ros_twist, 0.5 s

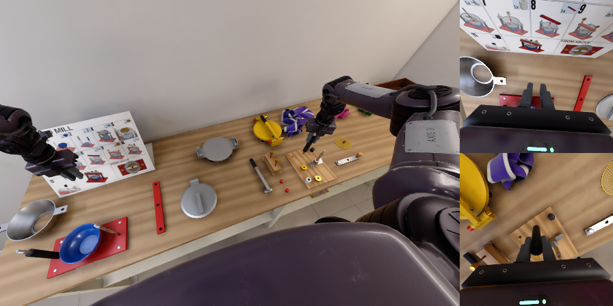R 490 -581 120, 0 0 -100, -49 -87 0, 20. L 597 419 182, -1 0 -100, 0 -100 0, 15. Base. Head -20 53. Camera 127 -26 726, 56 -20 -80, -34 -94 0

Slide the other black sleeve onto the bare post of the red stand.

right_twist: {linear: {x: -0.022, y: 0.148, z: 0.138}, angular: {x: 0.00, y: 0.00, z: 0.00}}
right_gripper: {position: 0.000}
left_twist: {linear: {x: -0.001, y: 0.000, z: 0.000}, angular: {x: 0.00, y: 0.00, z: 0.00}}
left_gripper: {position: 0.015}
cmd_vel: {linear: {x: 0.000, y: 0.000}, angular: {z: 0.000}}
head: {pan: 0.00, tilt: 0.00}
